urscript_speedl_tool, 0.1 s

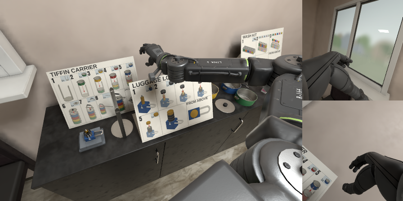R -26 304 550, -39 67 63, -35 -74 57, 38, tips 13 14 105, 20 65 105, 5 64 105, -9 34 55, -18 33 50. L -456 -3 -26, -9 46 88, 94 34 -8, 81, tips 13 10 103, 18 -89 104, 3 -89 105, -11 -90 102, -24 -88 86. Base. Head -32 46. Camera 635, 0 72 69, 100 0 0

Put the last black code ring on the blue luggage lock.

speedl(in_tool([0.000, 0.000, 0.000, 0.00, 0.00, 0.00]), a=5) # right
rq_move(135) # right
set_thumb([0.000, 0.000, 0.000]) # right
set_index([0.000, 0.000, 0.000]) # right
set_middle([0.000, 0.000, 0.000]) # right
set_ring([0.000, 0.000, 0.000]) # right
set_little([0.000, 0.000, 0.000]) # right
speedl(in_tool([0.000, 0.000, 0.000, 0.00, 0.00, 0.00]), a=5) # left
rq_move(0) # left
set_thumb([0.000, 0.000, 0.000]) # left
set_index([0.000, 0.000, 0.000]) # left
set_middle([0.000, 0.000, 0.000]) # left
set_ring([0.000, 0.000, 0.000]) # left
set_little([0.000, 0.000, 0.000]) # left
set_base([-0.036, -0.311, 0.15])
set_head([0.00, 0.00])
